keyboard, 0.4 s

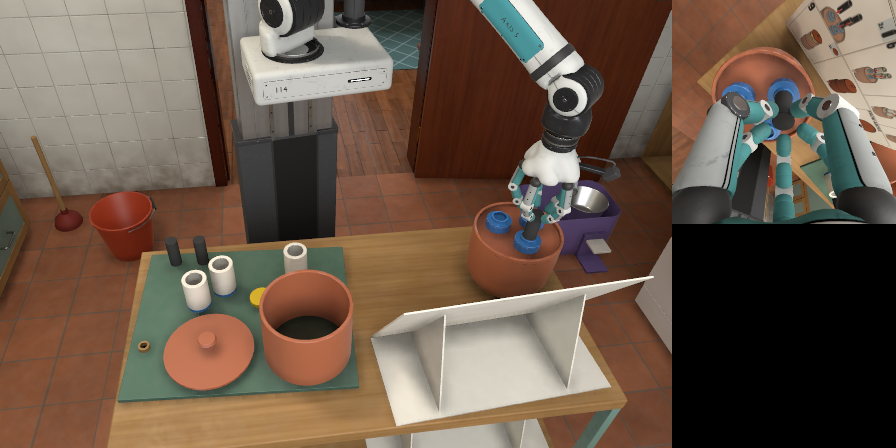R 398 689 806, 2 100 -1, -99 2 -14, 30, tips 0 -23 146, 23 -7 146, 13 19 146, -13 18 146, -22 -7 146. Base. Camera 922, 1 67 74, 100 -1 0

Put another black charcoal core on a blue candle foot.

> a63 r38 w5 e2 z3 index 0 -1 1 ring -1 1 0
